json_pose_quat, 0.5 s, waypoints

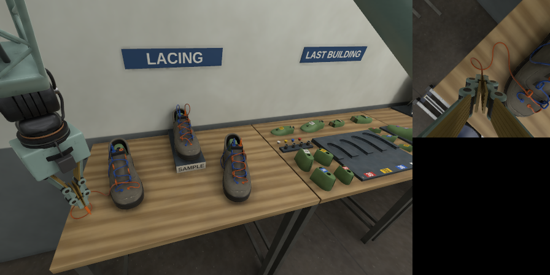R 755 425 96, 5 4 -100, 61 -79 0, 1. Camera 305 176 585, 79 -25 -56, -28 -96 3
{"arm": {"position": [0.755, 0.425, 0.096], "rotation": [0.009, -0.946, -0.323, -0.031], "gripper": 0.001}}

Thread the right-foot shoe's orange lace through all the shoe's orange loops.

{"arm": {"position": [0.708, 0.407, 0.056], "rotation": [-0.001, -0.978, -0.209, 0.000], "gripper": 0.000}}
